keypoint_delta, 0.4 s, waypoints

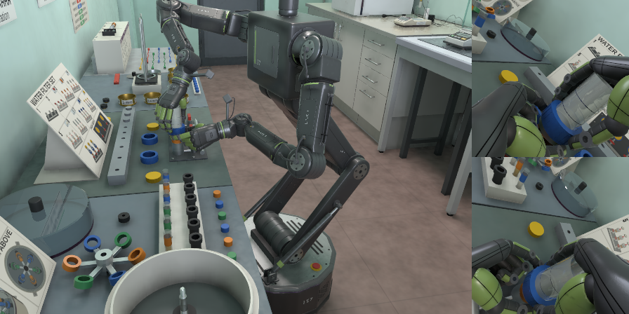R -200 521 1202, 0 100 0, -53 0 -85, 51, tips 14 14 124, 21 81 126, 4 79 126, -12 73 121, -28 76 109. L -193 550 1201, -88 22 42, 43 0 90, 28, tips 15 -19 124, 15 -79 125, 6 -45 62, -10 -43 56, -22 -42 51. Base. Camera 1409, 0 47 88, 100 -1 0

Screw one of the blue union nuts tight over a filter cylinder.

R502500500516501448479500552t505533492i499479496m501489497r500500500l500501500 L500500500494499486507499512t502482496i502519497m500501501r500500500l500500500 B500500500
